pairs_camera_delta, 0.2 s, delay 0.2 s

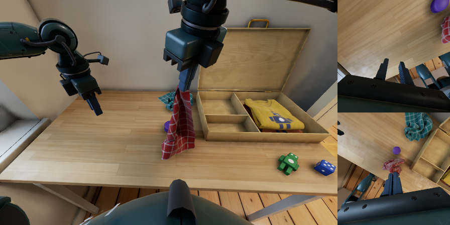R 39 -67 305, -10 58 81, 75 -49 45, 1. L -242 -13 415, 0 74 67, 72 47 -52, 30. Base. Head 4 42. Camera 1180, 0 -74 -67

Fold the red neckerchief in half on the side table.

R: position x=-1 y=-2 z=-1 rotation rx=+1.2 ry=-0.3 rz=+0.3 grip=-1 | L: position x=+0 y=+0 z=+0 | base forward=+0 left=+0 turn_left=+0.0 | head pan=-0.1 tilt=+0.0
